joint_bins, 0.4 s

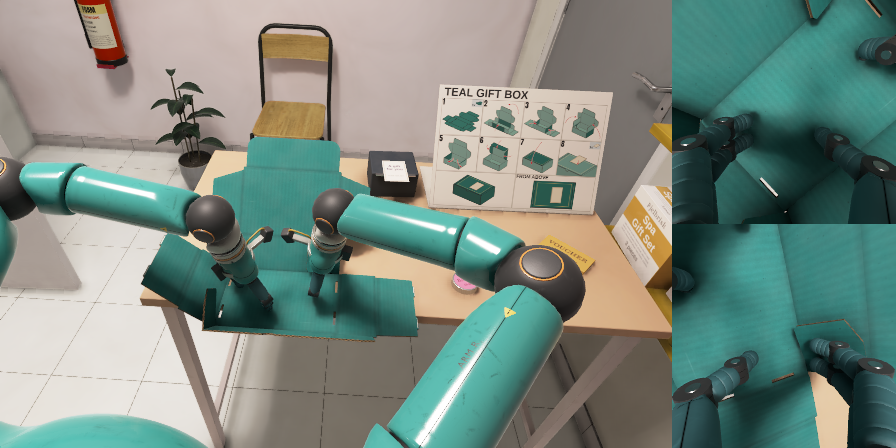R joints 133 66 -94 108 93 -65 72, 560 -102 35, 27 16 -95, 96 -4 26, 54, tips 0 -36 146, 12 34 146, -12 35 147. L joints 130 52 -86 111 -92 73 -38, 503 14 21, 23 -13 -97, -60 -80 -4, 64, tips 0 41 145, 12 -40 147, -12 -40 146. Torso joints 310. Base. Camera 6 -220 667, 74 12 -66, 19 -98 4

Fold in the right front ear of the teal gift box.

143 160 122 150 134 110 134 111 128 128 128 128 128 129 128 128 128 127 128 128 128 128 128 128 138 128 128 128 128 128 128 128 128 128 129 128 128 128
